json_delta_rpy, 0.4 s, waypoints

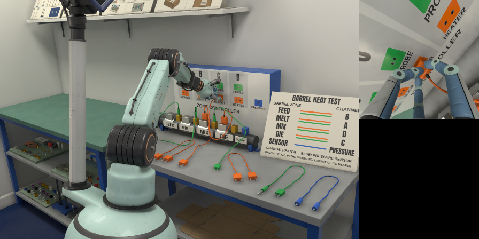R 760 267 1001, 86 -4 -50, -50 3 -86, 16, tips 0 3 143, 20 9 146, -21 10 146. Base. Camera -674 -780 1443, 70 64 -30, 66 -75 -7

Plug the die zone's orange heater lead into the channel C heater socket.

{"arm": {"position": {"x": 0.6, "y": -0.2, "z": -2.3}, "rotation": {"roll": -0.1, "pitch": 0.0, "yaw": 0.0}, "grip": 0.09, "thumb": {"thumb_x": 0.0, "thumb_y": -1.1, "thumb_z": 0.0}, "index": {"index_x": 1.1, "index_y": 0.8, "index_z": 0.1}, "middle": {"middle_x": -1.1, "middle_y": 0.7, "middle_z": 0.0}}}
